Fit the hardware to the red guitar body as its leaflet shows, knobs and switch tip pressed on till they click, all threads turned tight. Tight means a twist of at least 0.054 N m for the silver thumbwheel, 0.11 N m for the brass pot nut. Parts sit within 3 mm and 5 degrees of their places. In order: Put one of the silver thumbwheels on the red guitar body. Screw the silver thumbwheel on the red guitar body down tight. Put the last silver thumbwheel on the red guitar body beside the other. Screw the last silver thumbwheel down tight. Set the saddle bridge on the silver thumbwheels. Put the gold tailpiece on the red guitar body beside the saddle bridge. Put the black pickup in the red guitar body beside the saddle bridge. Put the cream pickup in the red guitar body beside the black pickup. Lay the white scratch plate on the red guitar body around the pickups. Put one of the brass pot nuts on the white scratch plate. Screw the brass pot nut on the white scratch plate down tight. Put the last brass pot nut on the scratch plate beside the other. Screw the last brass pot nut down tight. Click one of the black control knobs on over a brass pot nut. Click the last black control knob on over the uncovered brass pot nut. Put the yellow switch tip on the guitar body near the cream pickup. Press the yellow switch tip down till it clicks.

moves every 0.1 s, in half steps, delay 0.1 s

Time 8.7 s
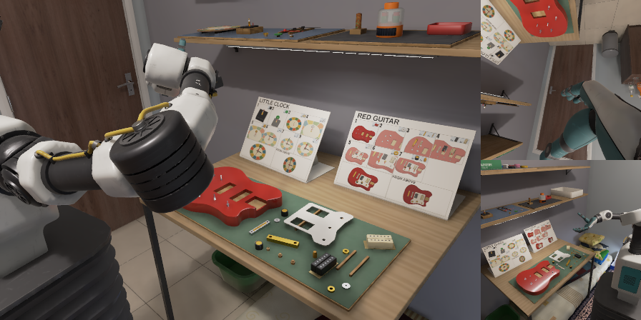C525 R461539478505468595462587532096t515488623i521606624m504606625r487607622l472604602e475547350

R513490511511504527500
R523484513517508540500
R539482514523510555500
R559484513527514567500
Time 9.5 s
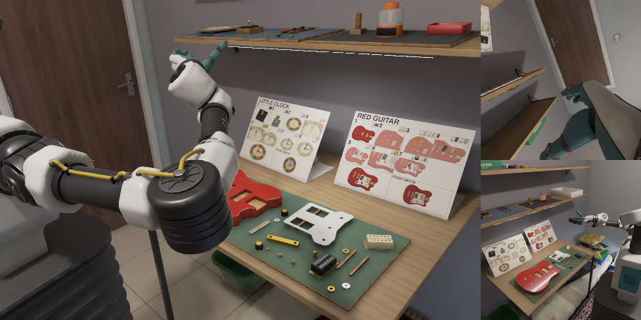C525 R483535480549463579424527559096t515488623i521606624m504606625r487607622l472604602e481568354

R636602488523536606500
R628640480516540608500
R615670471512542608500e476594506
R589690466505542604500e468592506
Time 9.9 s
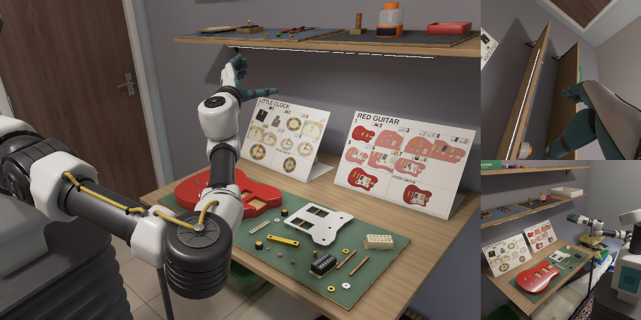C525 R513557477581506559447462576096t515488623i521606624m504606625r487607622l472604602e480589356

R559702462501542598500
R528702459497538590500
R502688460494534581500
R486668461493530572500
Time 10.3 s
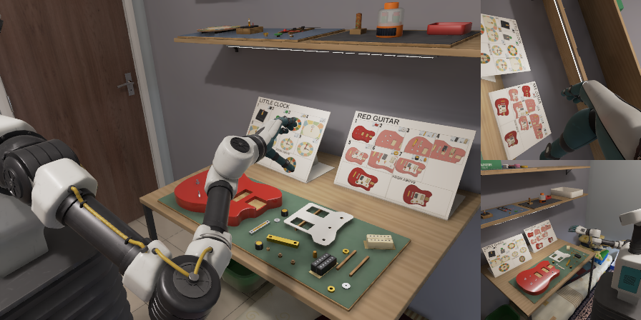C525 R527600467570562536509443582096t515488623i521606624m504606625r487607622l472604602e471609357

R476638468493524559500
R473604475493518544500
R476572483494512530500
R486538493496506516500
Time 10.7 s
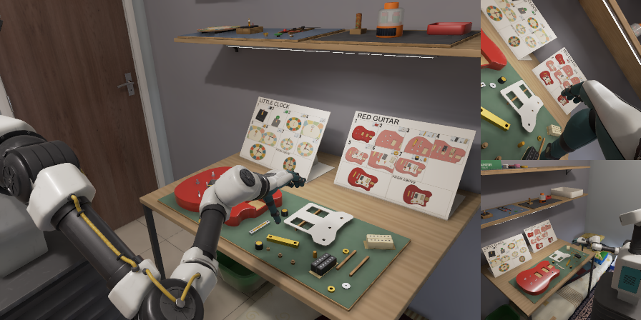C525 R522632459540589522546460579096t515488623i521606624m504606625r487607622l472604602e463619357

R494514498
hold
hold
hold
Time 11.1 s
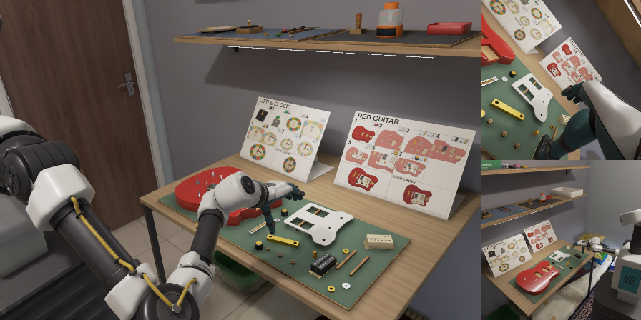C525 R520637458534592519551465578096t515488623i521606624m504606625r487607622l472604602e461620357

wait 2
Rm500497500
Ri498500500m500480498r500487501l500497502
Ri496500500m500453483r500460494l502476507
Ri495500500m502444459r502439468l506444494
Ri496500500m502459454r503448451l507438465
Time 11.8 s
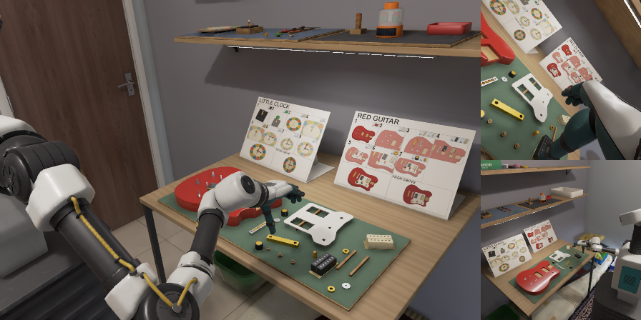C525 R520637458534592519551465578092t515488623i519606624m504584622r487591622l472598605e462620357

Rm502483466r502474452l505460454
Rr501494473l502489463
Rr500500490l500500487
Rt500502501i500496501r500500497l500501494
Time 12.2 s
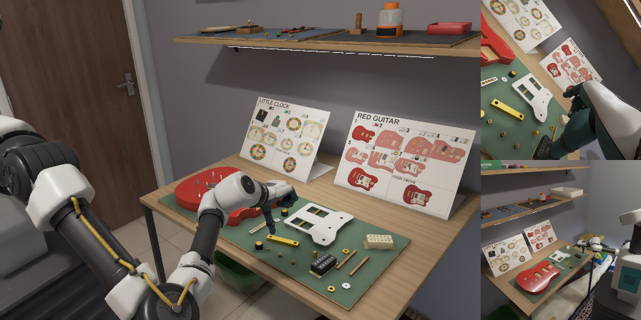C525 R520637458534592519551464578072t515488623i515605624m506544576r490540569l479538565e462620357

R504504499501508503500t500512501i500483499
R517506493504518508500i500484498
R533508486506530513500t500513501i500486493
R544514480508540513500i501487484
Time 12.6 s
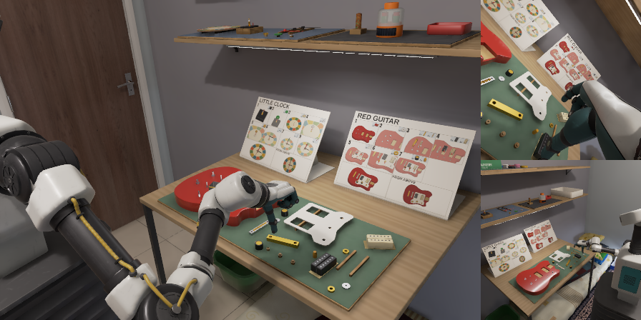C525 R522637457533593518557465575056t515496625i515590624m506543575r490540566l478539560e461622358

R549520475510550512500t500503498i501489486
R556526469513556511500t500506493i501490490
R559534466514558509500t500510486i501491497
R560540462511558510500t500511483i500494499
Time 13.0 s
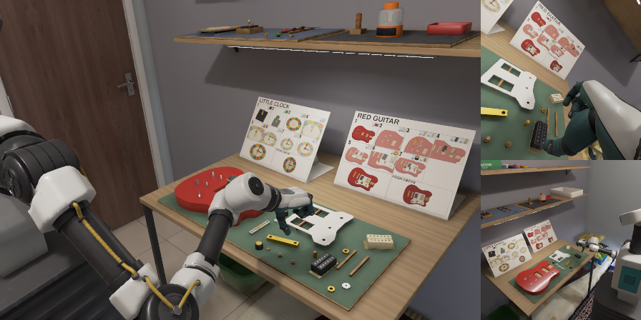C525 R533641451529594515581467548040t516505624i517576608m506543575r490540566l478539559e459627365

R559544462507558515500t500510487i500495500
R556546463504558523500t501510494i500498500
R556550463501556528500t501509498i500499500
R556550463495554530500t501509498i502490496m500500498r500500499l501501499
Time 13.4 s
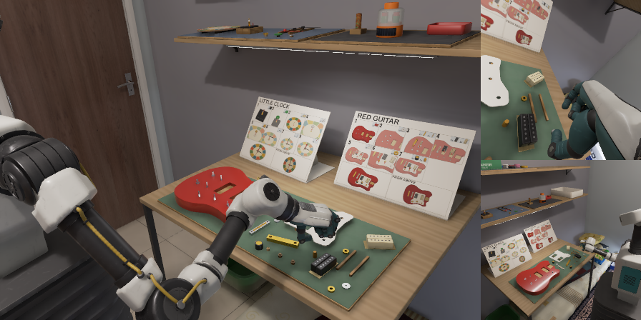C525 R545650443523597510597476508023t516519607i517569608m506543575r490540566l478539559e459632377

R552556463494552528500t500501500i500499500m500500499r500501500l501500500
R547562464494548523500t501501500i500501501
R534566472494538517500t500498501i499505502m500500501r500500501
R519564482495524509500t500501500
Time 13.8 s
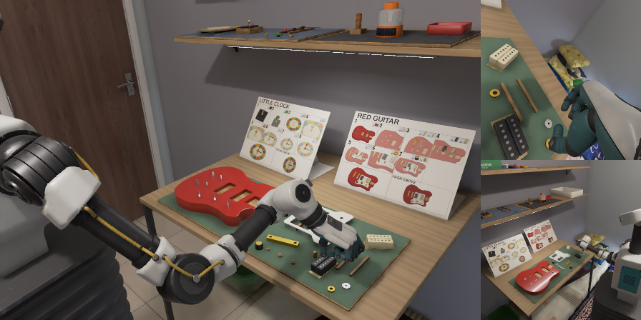C525 R556662435504600502595496471015t517525606i518566607m506543573r490540566l479539559e465630395

R508554490497510503500
R501540496
R498526499
hold
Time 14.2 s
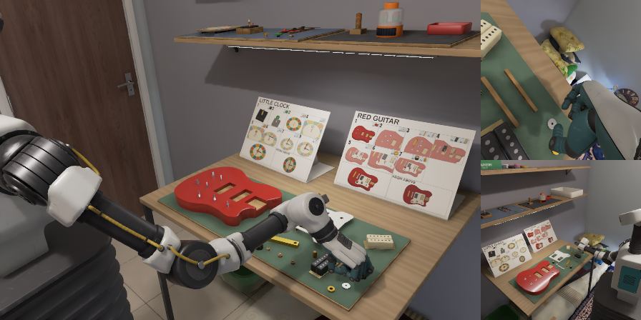C525 R559673432500600499592500460015t517525606i517568608m506543574r490540566l479539560e465629402

hold
hold
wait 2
R497498497
hold
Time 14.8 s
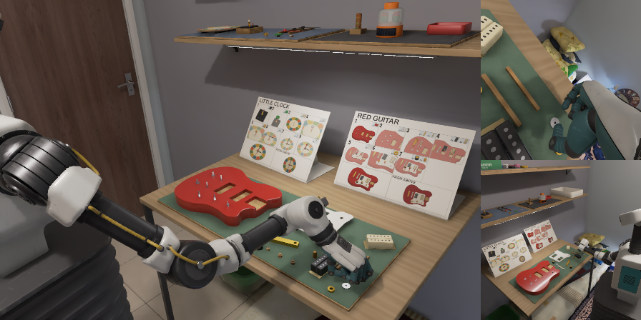C525 R559675432500600499592500460015t517526606i517568608m506543574r490540566l479539560e465630402

R499498497
hold
R498500499
hold
R496504501
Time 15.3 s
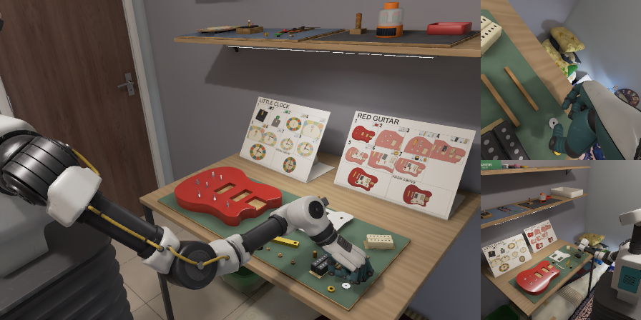C525 R559675432500600499592500460015t517526606i517568608m506543574r490540566l479539560e465630402

R494508500503502499500
R492510499
R491510497
R494510498
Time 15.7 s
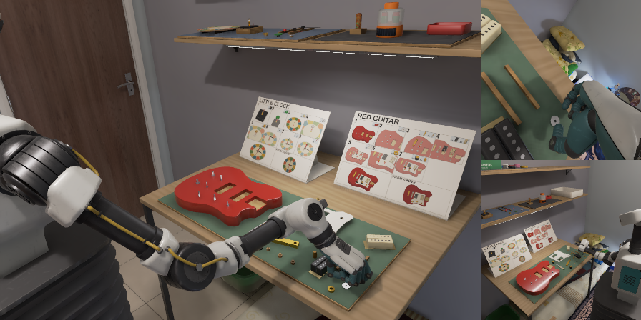C525 R558676432500600500591500460015t517526606i517568608m506543574r490540566l479539560e464630401

R496512501
R497512501
R498510499
R500510500
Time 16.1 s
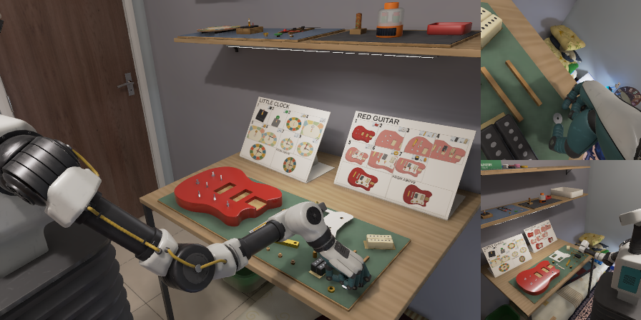C525 R558679432500600500591500459015t517526606i517568608m506543574r490540566l479539560e464631401

R498512499
R498512499
R498510499
R497510501
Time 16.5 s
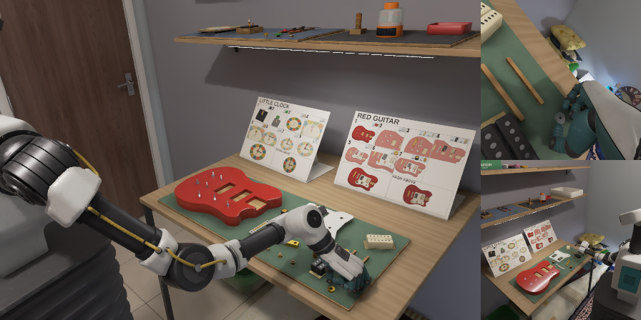C525 R558681432500600500591500460015t517526606i517568608m506543574r490540566l479539560e463631402

R497512501
R498500499
hold
R498500499
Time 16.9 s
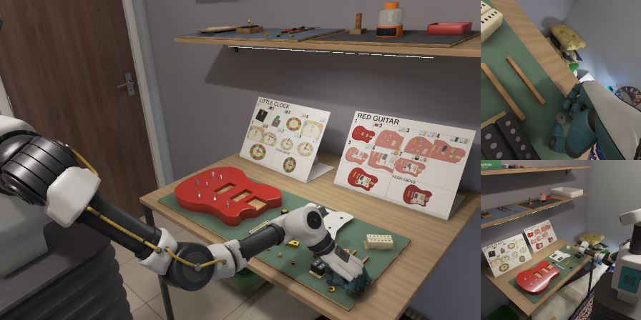C525 R558681431500600501591500460015t517526606i517568607m506543574r490540566l479539560e463631403

hold
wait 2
R496502501
R494502500499498502500t501505500i501495500
hold
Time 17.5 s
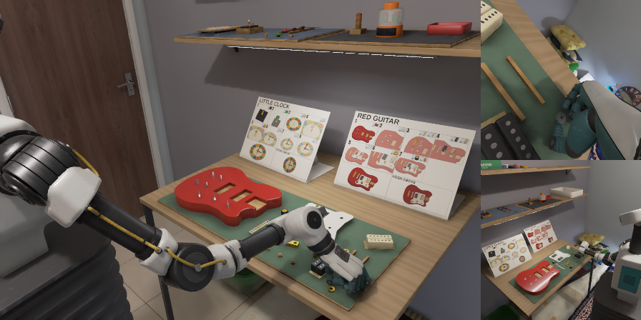C525 R558681432500600500592500460015t517526606i517569607m506543574r490540566l479539560e463631402

hold
Ri500495500
Rt500501500
Rt500501500i500496500
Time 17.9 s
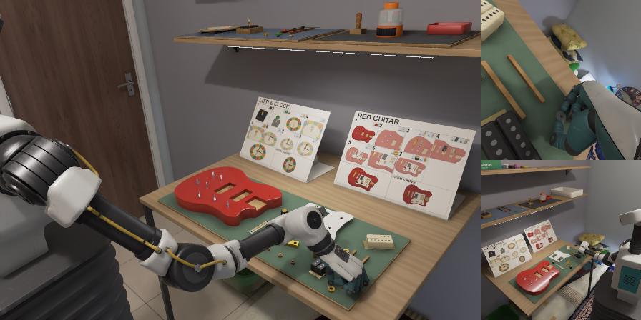C525 R558681431499600500592501460008t518531606i518563607m506543574r490540566l479539560e463631402

Ri500500501
Rt500501499i500498499m500500499r500500499
Rt500502498i500497498m500500497r500500497l500501498
Rl500500497
Rt500503499i501496499m500500497r500500497
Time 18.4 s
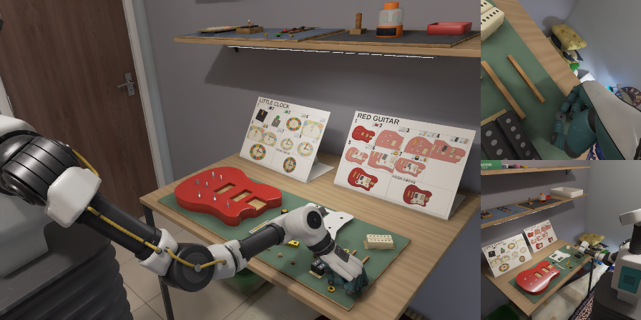C525 R558681431499600500592501460006t518531606i518562607m506543573r490540565l479539559e463631402

R497496501i501495499m500500497r500500497l500500498
R497490501t500503499m500500497r500500497l501501498
R500482500t500504499i501494498m500500497r500500497l501501498
R498474499t500505498i501493497m500500497r500501497l501501498
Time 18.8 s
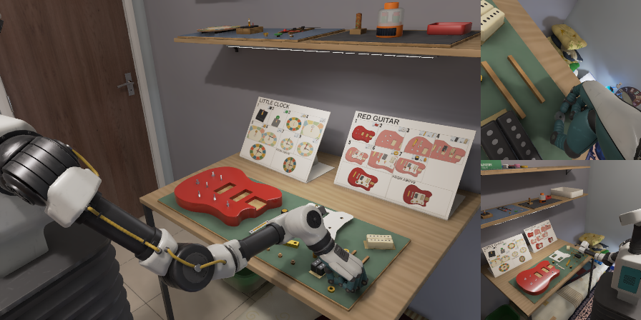C525 R557681432499600500592501460006t518532606i518561608m506543569r490540562l479539556e463631402

R498462499
R497452501501498498500t500507497m500500497r500501498l500500498
R492440510503484492500
R484434520505470487500i501493496m500501498r500501498l500501498
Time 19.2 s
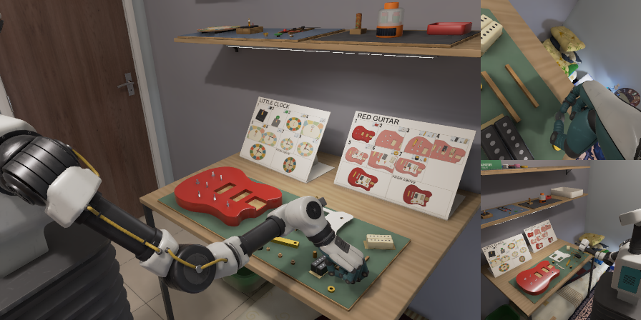C525 R558673432500600500592500461006t518532607i518561608m506543566r490541559l479540554e464630400

R476436530505456481500
R470444536504448476500
R467454537503444474500m500501499r499501499l500501499
R469460538501444473500
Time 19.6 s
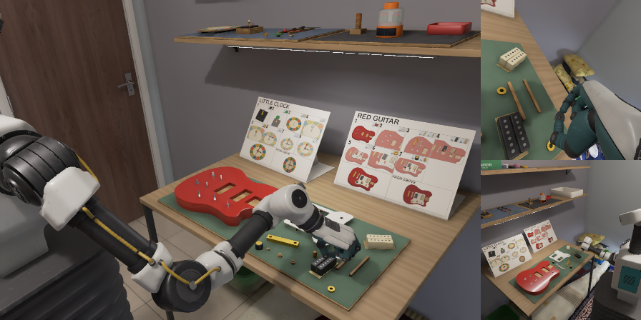C525 R554660438513599505599488489006t518532607i518561608m506544564r490542557l479541552e462632387

R469466540499444472500
R469470540498444471500
R467474537496446471500
R468480535494448470500
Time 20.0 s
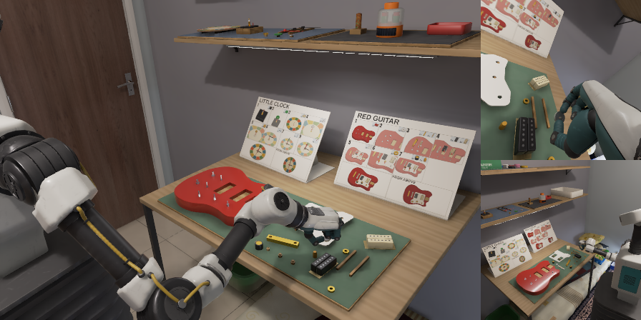C525 R548651446529595513590468530006t518532607i518561608m506545563r490542557l478542551e459631373

R468486535491450467500
R471492534490454469500
R475496529491460473500
R479500522491468478500
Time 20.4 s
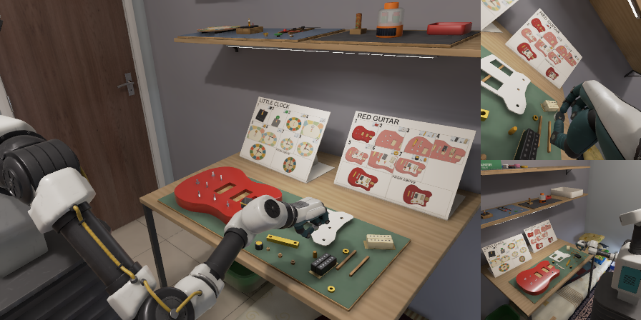C525 R542648454544587520564453561006t518532607i518561608m506545563r490542557l478542551e457630366

R486506516493478485500
R490510511495486490500
hold
R497504501
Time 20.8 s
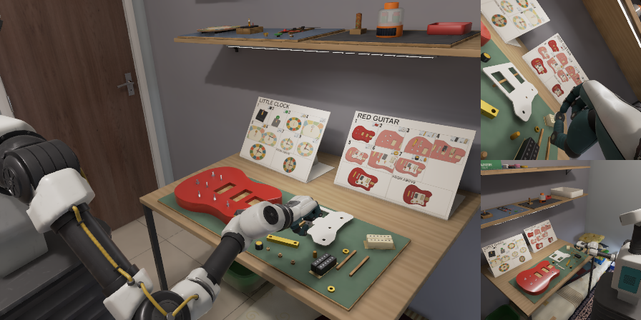C525 R539648458551582524546450574006t518532607i518561608m506545563r490542557l478542551e455631365

hold
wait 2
R497502501
B501502501
B506509504
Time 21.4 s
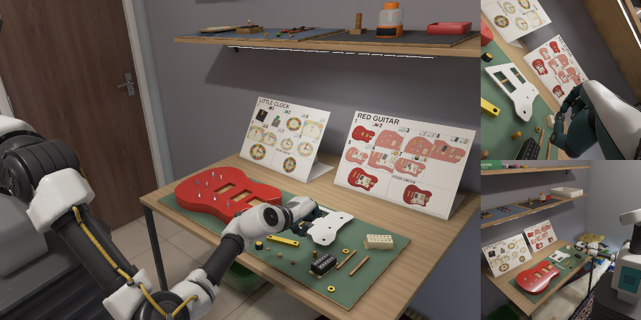C525 R539649458551582524545450574006t518532607i518561608m506545563r490542557l478542551e455631365

B512520508
B518530512
B522539515
B527547518
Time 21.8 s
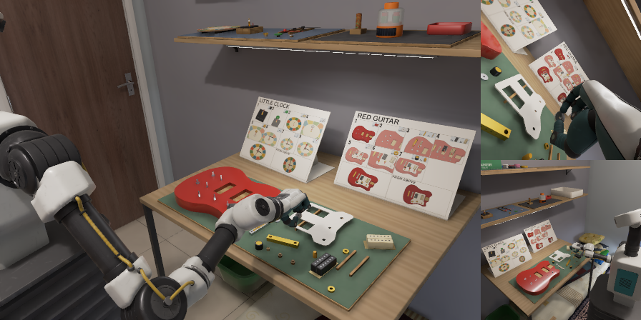C525 R532649475551582526543450576006t518532607i518561608m506545563r490542557l478542551e452631375

B529552520
B531554522
B531555523
B531555522
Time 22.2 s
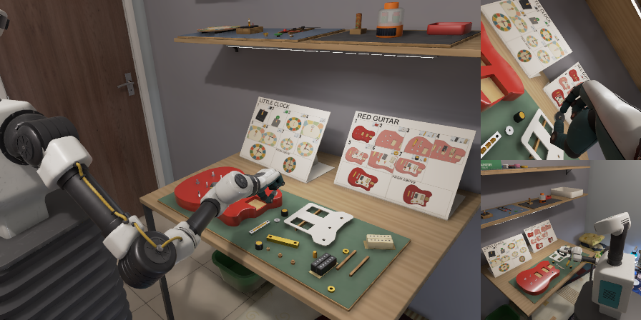C525 R518648507549582529538450578006t518532607i518561608m506545563r490542557l478542551e446627399

B530553521
B528548519
R505502487 B524541517
B519533513
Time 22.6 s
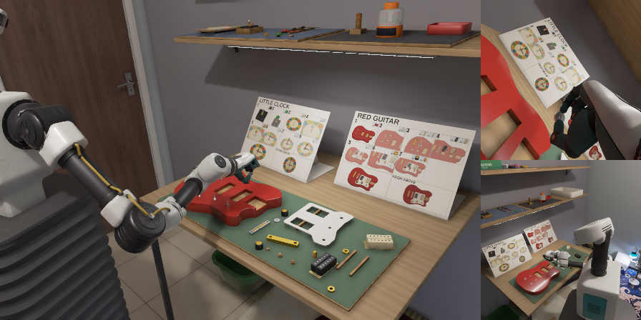C525 R500648541547582532533450580006t518532607i518561608m506545563r490542557l478542551e435628428

R505504485 B514524510
B508514506
R503502491
R505504487
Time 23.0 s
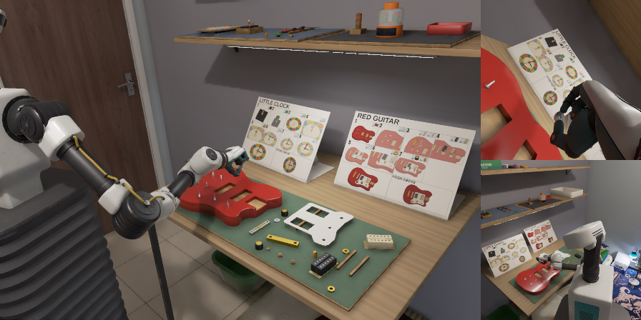C525 R493648553546582533531450581006t518532607i518561608m506545563r490542557l478542551e430627441

hold
R500502494
hold
hold
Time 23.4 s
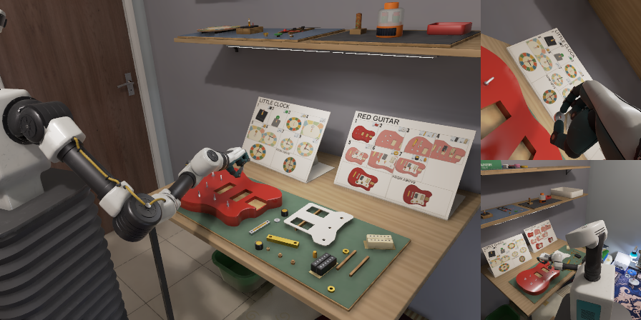C525 R494649551546582533531450581006t518532607i518561608m506545563r490542557l478542551e430627441

hold
R503502492
hold
hold
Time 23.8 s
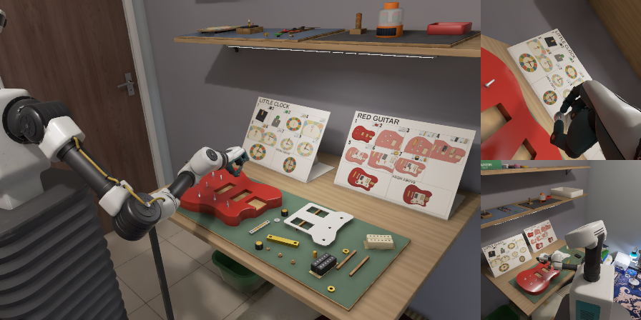C525 R493648552546582533531450581006t518532607i518561608m506545563r490542557l478542551e430627441

R496498501494492500500
R490494509485480501500
R484494520476468502500
R478498526469458504500
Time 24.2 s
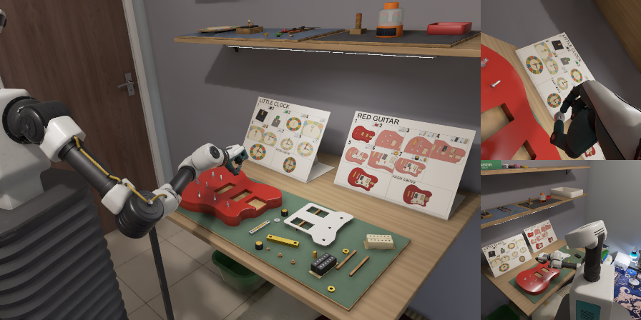C525 R492648554543585531523457587006t518532607i518561608m506545563r490542557l478542551e432626443

R471500532464448506500
R467500537461442507500
R467500539464438510500
R464500540466436513500
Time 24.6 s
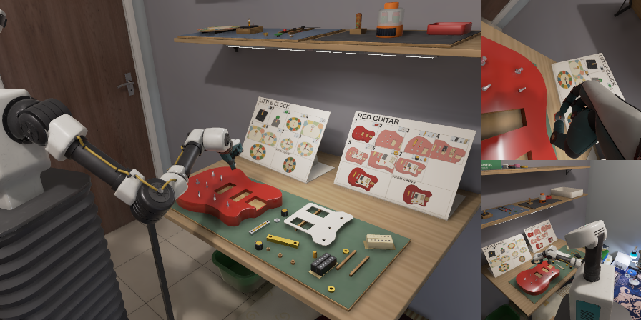C525 R485648562530593521489482598006t518532607i518561608m506545563r490542557l478542551e438624455

R466504536469436514500
R464510536471434515500
R468518531475438516500
R470526530479444518500
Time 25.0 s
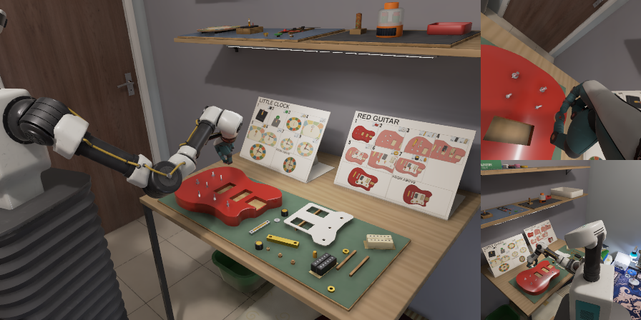C525 R477649570512599509446499584006t518532607i518561608m506545563r490542557l478542551e438623482

R475540523484454515500
R479552516490464511500
R487554506494478506500
R494546498
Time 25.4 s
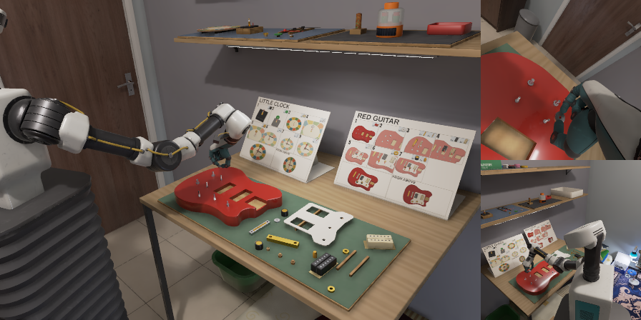C525 R472658576500600501423500564006t518532607i518561608m506545563r490542557l478542551e435613505

R498528493
R501512492500500500500
hold
hold
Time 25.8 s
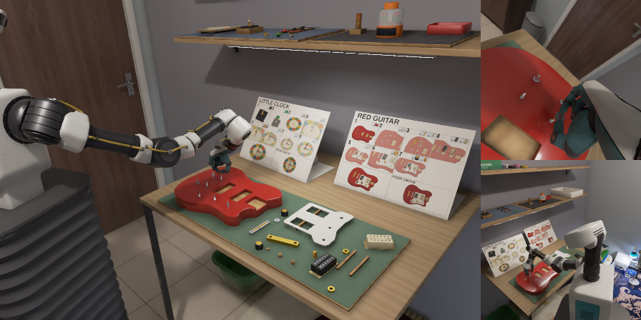C525 R471662575500600500421500562006t518532607i518561608m506545563r490542557l478542551e434612509

hold
R499506497
R499510497502502501500
R499512496
R500512494
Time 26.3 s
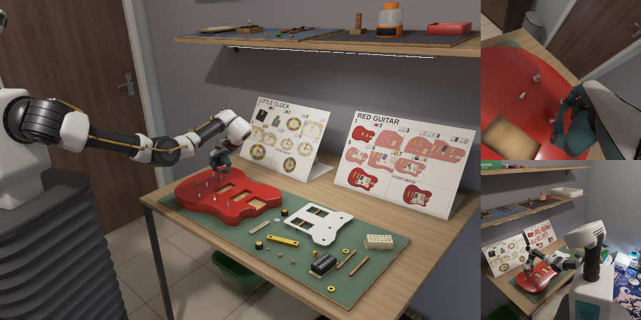C525 R471663576500600500422500562006t518532607i518561608m506545563r490542557l478542551e434611509

R499512496
R499510497
R499512496
R499512496
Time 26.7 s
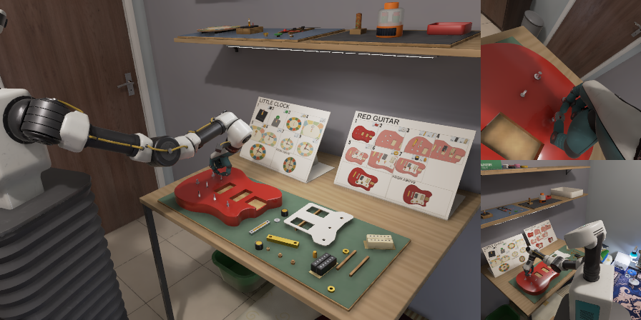C525 R471665576500600500422500562006t518532607i518561608m506545563r490542557l478542551e434611510

R498512495
R499512496
R499512496
R498510495
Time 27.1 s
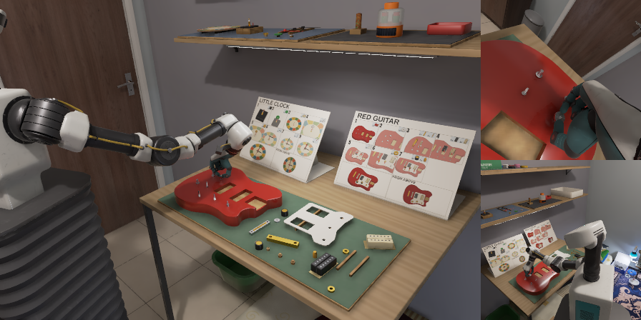C525 R471668576500600500422500562006t518532607i518561608m506545563r490542557l478542551e434611510

R498508495
hold
R498500495
hold
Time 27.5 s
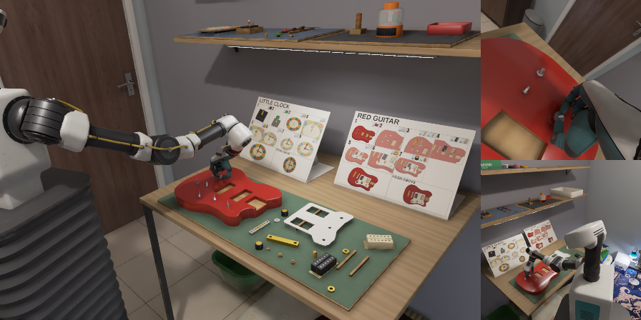C525 R471669576500600500422500562006t518532607i518561608m506545563r490542557l478542551e434610511

hold
hold
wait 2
R499502496500522500500t500507497i502491495r500501499
R499502496500544500500
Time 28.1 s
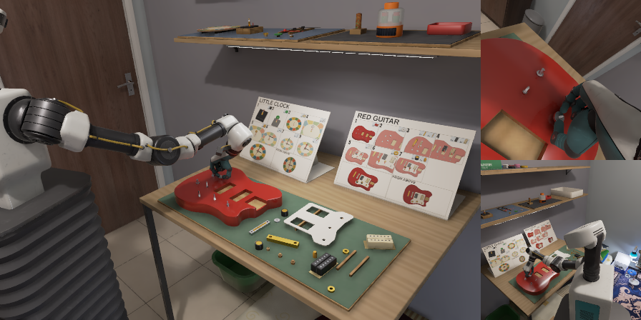C525 R471669576500600500422500562006t518532607i518561608m506545563r490542557l478542551e434611511

R500504494501552498500
R498504493502552501500
R498504493502562501500
R498506493500582500500
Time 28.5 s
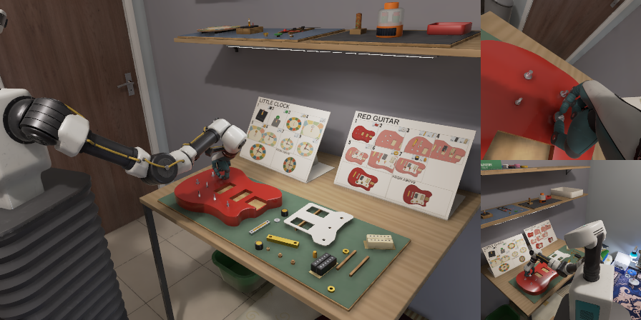C525 R472669575501600500447500585006t517532607i518561608m506545563r490543556l478542551e432623498

R498506493500598500500
R498506495502604501500
R498506495502604501500
R498506495502608501500
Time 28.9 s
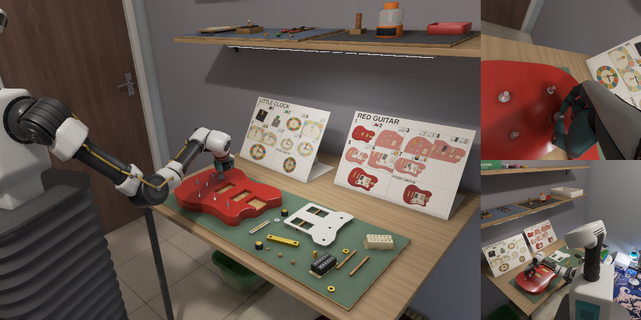C525 R472669575501600499510500600006t516532607i518561608m506545563r490543556l478542551e423634487

R498506495502610501500
R497506497500614500500
R497506497500620500500
R497506497500620500500
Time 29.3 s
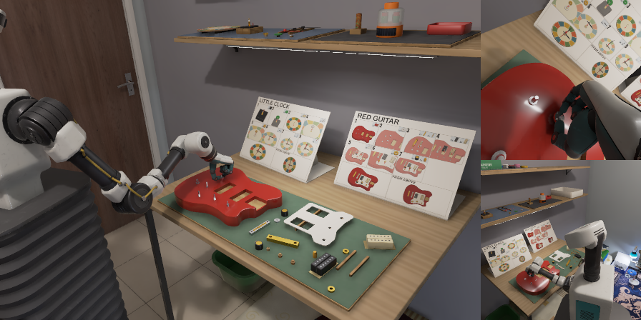C525 R472669574500600500579500562006t517532607i518561608m506545563r490543556l478542551e409641493

R496506499500622500500
R498506499498620499500
R498504499498608499500
R498504499498592499500t501505498i501494497
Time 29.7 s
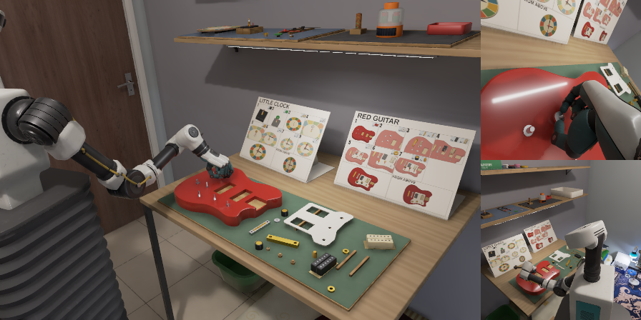C525 R471669574500600501598500480006t517532607i518561608m506545563r490543556l478542551e402634510

R500504500500552500500t500501499i500498499
R501504498500518500500t500498500i500501500
Rt501496500i500504500
Rt501495500
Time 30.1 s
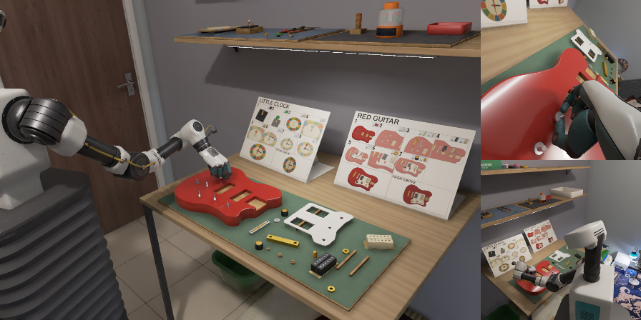C525 R471669574501600500581500441007t516532606i518561608m506545563r490543556l478542551e405626520

Rt501498500i500504500m500499502r500499501l500499501
Rm500499505r500499502l500500503
Ri499501500m500498507r500498506l500499504
Rm500499507r500499504l501497504
